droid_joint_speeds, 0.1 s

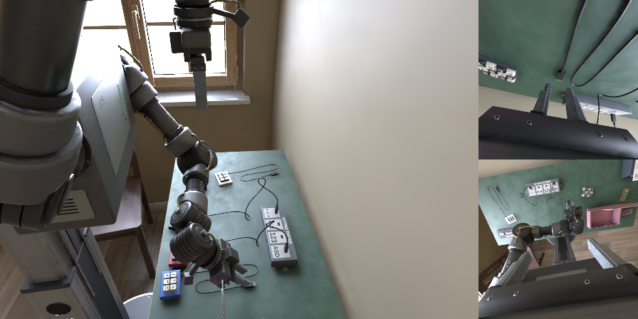R joints 152 9 -99 118 -55 53 -149, 315 -32 1372, 0 0 -100, 0 -100 0, 110. L joints 38 -9 -100 88 13 -96 87, 391 -135 874, 62 0 -79, 0 100 0, 28. Torso joints 866. Camera 305 -591 1597, 13 80 -58, 99 -16 0

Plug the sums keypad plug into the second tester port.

[0.00, 0.00, 0.00, 0.00, 0.00, 0.00, 0.00, 0.00, -0.06, -0.01, -0.04, -0.23, 0.01, 0.21, 0.02, 0.75, 0.000]
